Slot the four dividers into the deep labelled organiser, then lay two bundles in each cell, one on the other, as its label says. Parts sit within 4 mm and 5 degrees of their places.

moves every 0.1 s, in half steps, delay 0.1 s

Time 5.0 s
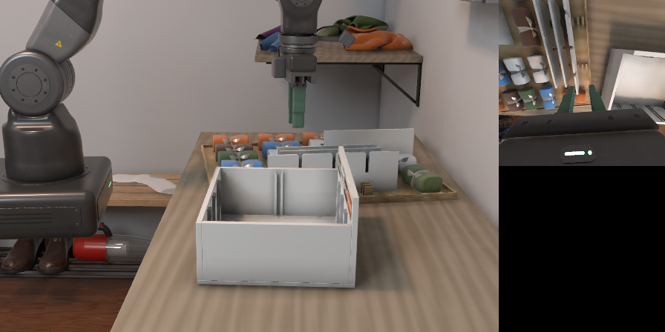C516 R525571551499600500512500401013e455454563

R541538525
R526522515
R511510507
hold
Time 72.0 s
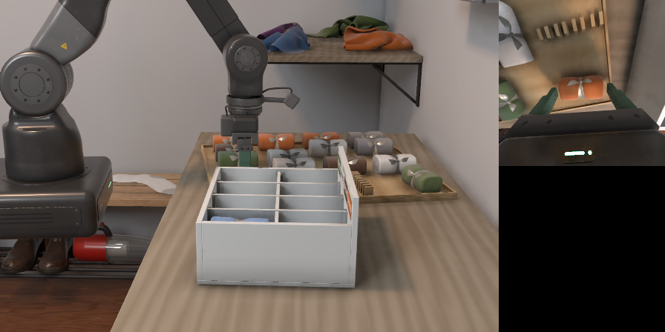C516 R498596555500600500500500400096e457456567

R500500500500500500460
R500500500500500500460
R499500498500500500460
R498500499
hold
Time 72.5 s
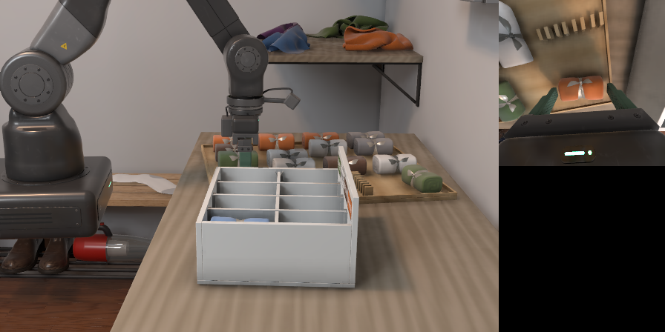C516 R499597555500600500500500400089e458456567

R498500501499500498490
R498500501500500500490
R498500501500500500490
R500500500500500500490
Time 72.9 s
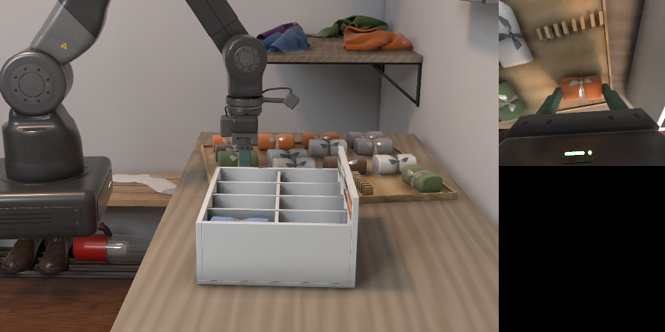C516 R499597555500600500500500400077e457456567

R500500500500500500490
R500500500500500500490
R498500501500500500490
R498500501500500500490
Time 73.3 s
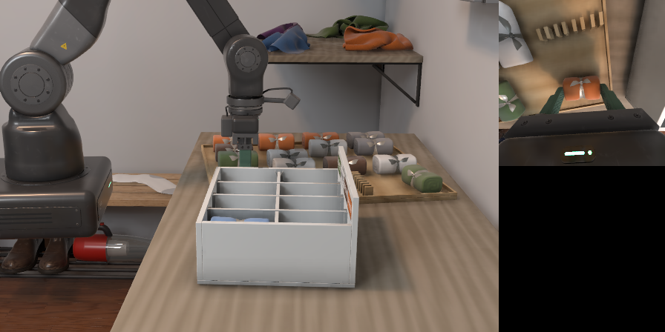C516 R499597555500600500500500400068e457456567

R498500501499500498490
R498500501499500498490
R498500501502500499490
R499500498502500499490
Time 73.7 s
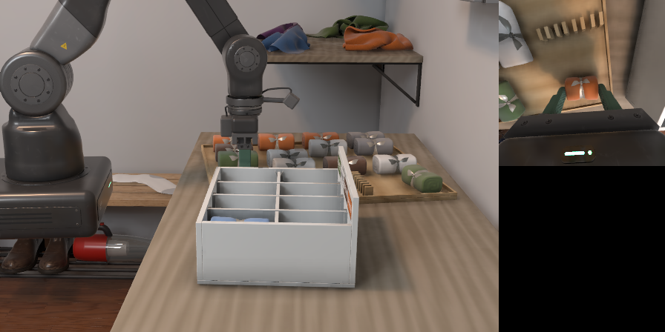C516 R499597555500600500500500400061e457456567

R499500498500500500490
R498500501500500500490
R498500501500500500490
R498500501500500500490
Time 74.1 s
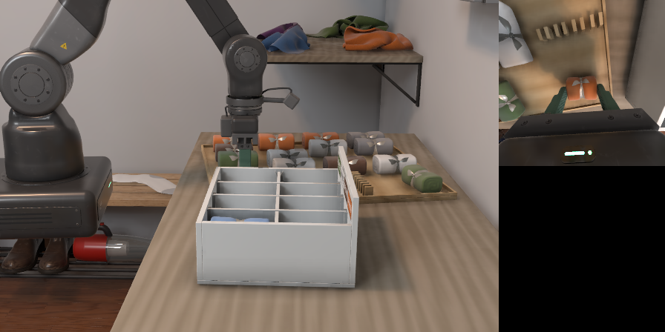C516 R499597555500600500500500400057e457456567

R498500501500500500490
hold
hold
hold
R498472501
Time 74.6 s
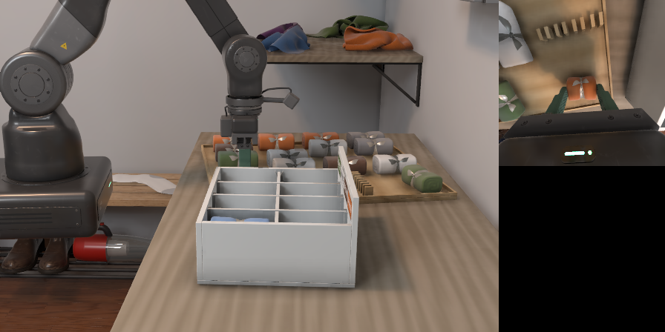C516 R499597555500600500500500400055e457456567

R498440501
R497412497500502500500
R498404492500506500500
R500426479501518502500
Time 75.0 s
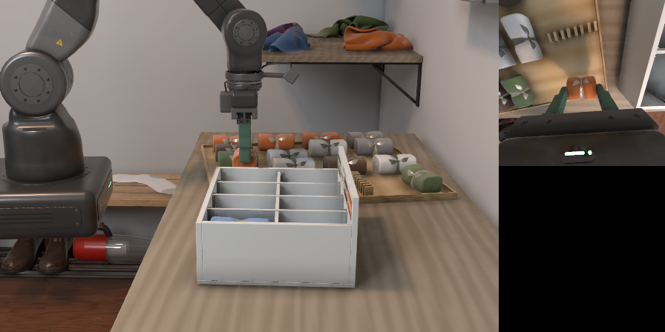C516 R498580554501600500498500400055e442448565

R500458465501532502500
R500480458500538500500
R499490456500538500500
R499494456500536500500
